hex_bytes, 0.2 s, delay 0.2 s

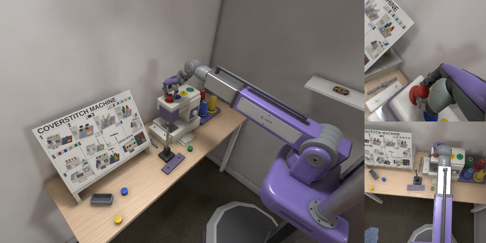R -20 618 906, -1 100 0, -89 0 46, 26, tips 15 25 122, 24 66 123, 7 67 123, -8 28 64, -17 31 57. Base. Camera 921, 6 66 75, 100 -8 0

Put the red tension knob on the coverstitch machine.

7F880581A800800800E0C800800800800800800800800800800800800800800800800800800
